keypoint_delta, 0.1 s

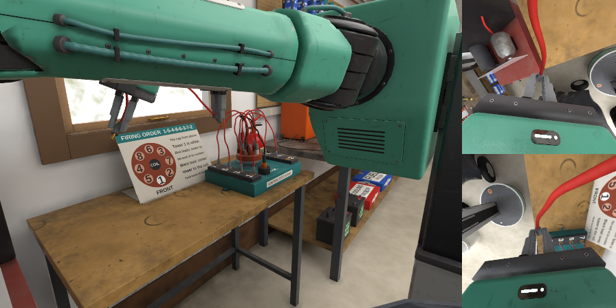R -41 85 796, -2 100 2, -79 -3 62, 14. L -255 77 565, -39 92 -7, 90 40 17, 14. Base. Camera 446, -1 26 97, 100 3 0

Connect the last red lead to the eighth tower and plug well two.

R500500499489500510511501492 L500500499487495498513506503 B500499500
